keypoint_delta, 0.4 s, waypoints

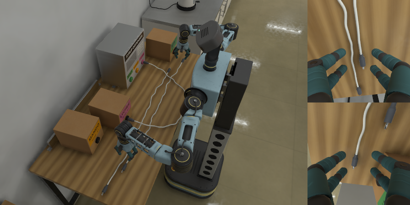R 203 1177 1451, 0 100 5, -98 -1 19, 47, tips 19 -31 131, 19 31 131, -19 32 131, -19 -32 131. L -146 1188 650, -2 100 -2, 84 1 -55, 47, tips 19 31 131, 19 -32 131, -19 -32 131, -19 32 131. Base. Camera 2118, 0 76 65, 100 0 0

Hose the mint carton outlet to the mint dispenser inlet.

R512504527497499488513501511t500500500i500500500m500500500r500500500 L493505472503499509500500485t500500500i500500500m500500500r500500500
